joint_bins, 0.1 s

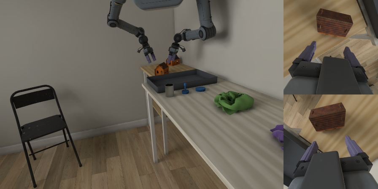R joints -3 12 -23 99 -60 -62 16, 348 -48 131, 13 34 -93, 93 -36 0, 94. L joints 53 34 -88 80 -58 -6 17, 417 127 132, -13 -33 -93, -93 36 0, 94. Torso joints 655. Base. Camera -1348 -54 442, 93 17 -34, 14 -98 -10

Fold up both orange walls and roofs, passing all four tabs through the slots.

done
